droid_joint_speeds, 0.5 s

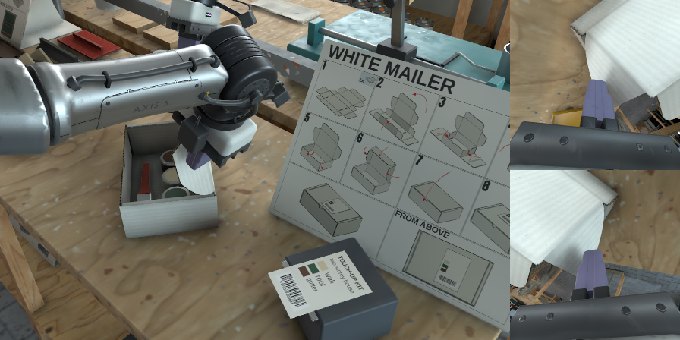R joints 62 37 -79 83 93 -86 -12, 509 -183 180, -34 24 -91, 75 -51 -42, 0. L joints 35 34 -52 109 69 -89 35, 420 108 178, -16 -38 -91, -34 -84 42, 0. Torso joints 543. Base. Camera 660 -738 604, -11 78 -62, 99 13 0

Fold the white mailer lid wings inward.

[0.01, -0.02, 0.00, -0.03, 0.01, -0.01, -0.02, 1.00, 0.02, -0.02, 0.00, -0.03, 0.01, -0.01, -0.03, 1.00, 0.000, 0.000, 0.000, 0.000]
